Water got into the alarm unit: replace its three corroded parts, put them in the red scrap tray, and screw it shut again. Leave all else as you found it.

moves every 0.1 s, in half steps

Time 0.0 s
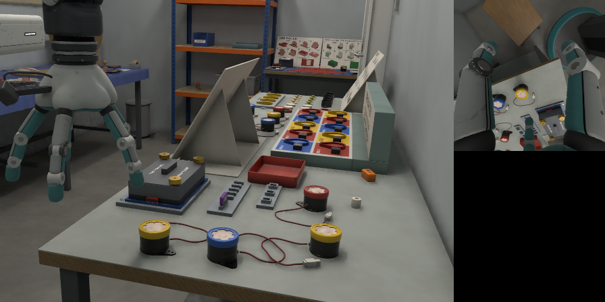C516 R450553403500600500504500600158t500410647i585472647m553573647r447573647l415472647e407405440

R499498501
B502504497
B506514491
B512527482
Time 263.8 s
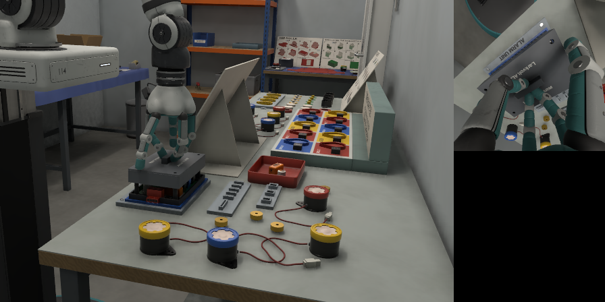C516 R473570482500600500596500474011t500484646i589471645m507510646r493510646l411471645e431416499

hold
R497500501
hold
hold
R497502501
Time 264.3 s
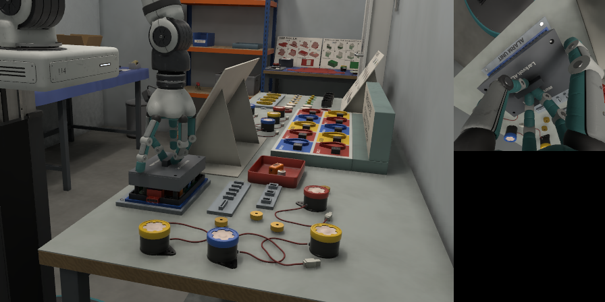C516 R473571482500600499596500474011t500484646i589471645m507510646r493510646l411471645e432417498

R497504501
R498504499
hold
hold
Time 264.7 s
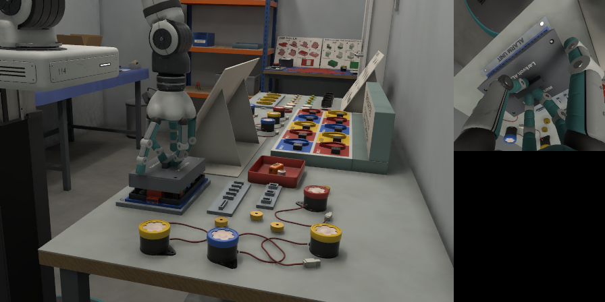C516 R473572482500600499596500474011t500484646i589471645m507510646r493510646l411471645e433417498

R496498502
hold
R496498499
R497498498
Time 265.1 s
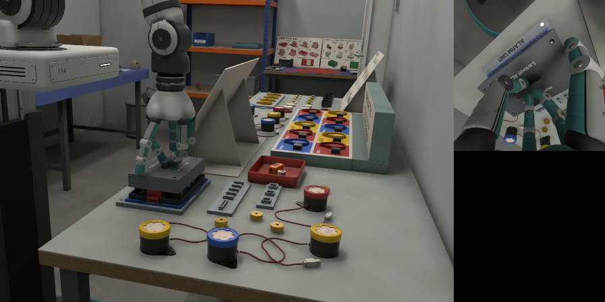C516 R472572482500600499596500474011t500484646i589471645m507510646r493510646l411471645e433417498

R498500496
R499500497
R501498498
R500498500
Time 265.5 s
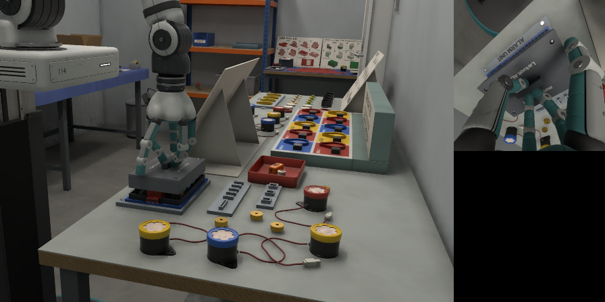C516 R473573482500600499596500474011t500484646i589471645m507510646r493510646l411471645e433417498

R497500501
hold
hold
R497498501
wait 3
R498502499
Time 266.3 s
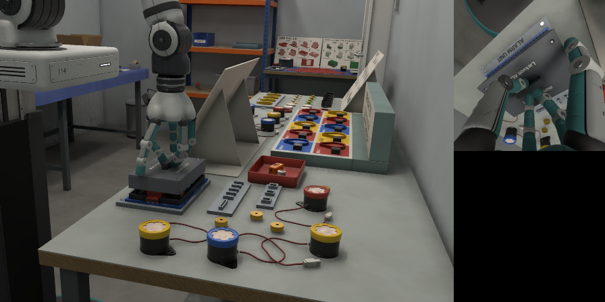C516 R473573482500600499596500474011t500484646i589471645m507510646r493510646l411471645e433418498

R498508499
R496510499
R496510499t499507497m498494497r501495498
Rt500502499m499498499r500498499
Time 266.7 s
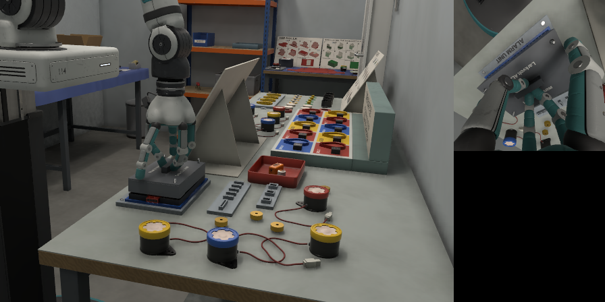C516 R472575482500600499596500474011t500484646i589471645m507510646r492510646l411471645e435419497

Rt500499500m500501500r500501500
hold
Rm501501500r499501500
Rt500499500
Rt500497500i502500499m503503500r497503500l498499499
Rt500496500
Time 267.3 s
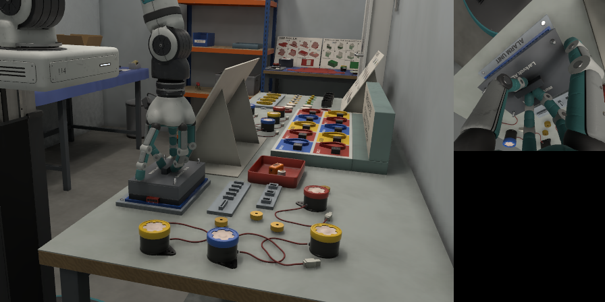C516 R473575482500600499596500474016t500481647i590471644m508512647r491512646l411471645e435419497

Rt500498500i506498497m503503500r498503500l493498497
Rt500500499i511496494m502503500r499502500l486496492
Rt500502500i513496492r499502500l484495490
Rt500501500i512496492l487496491
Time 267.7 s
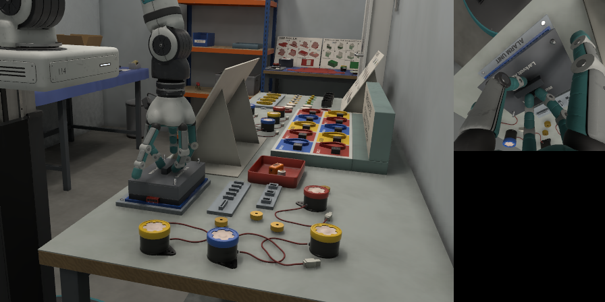C516 R473575482500600499596500474022t500480646i600467639m511515646r489515646l398467638e435419497

Ri510497492l490497492
Ri508497494l494498495
Ri506498495
Rl498499498
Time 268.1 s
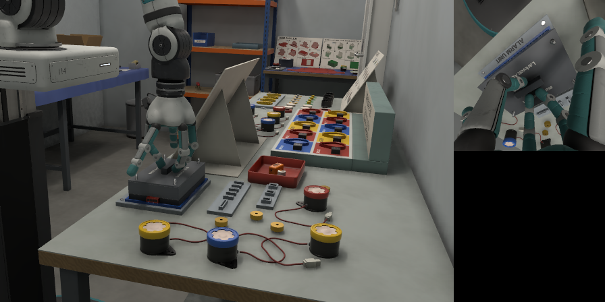C516 R473575482500600499596500474023t500480647i612463630m511516647r489516646l388464630e435419497

hold
Ri502499498
hold
R498494499i503499497l498499498
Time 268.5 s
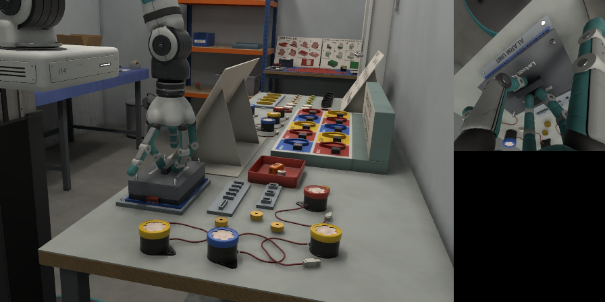C516 R473575482500600499596500474023t500480647i611463630m511516647r489516646l389464631e435419497

R498476499
R497458501i501500499
R497456501
R497468501
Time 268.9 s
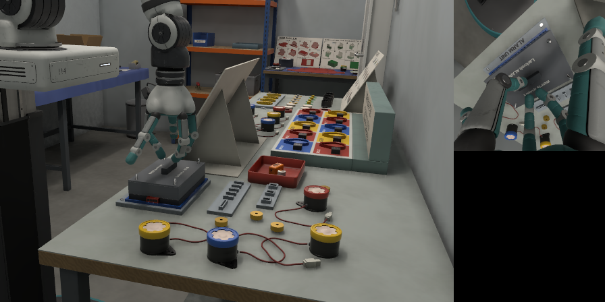C516 R472569482500600499596499474023t500480647i611464631m511516647r489516646l387463629e429415499

R498490499
R498506499
hold
hold
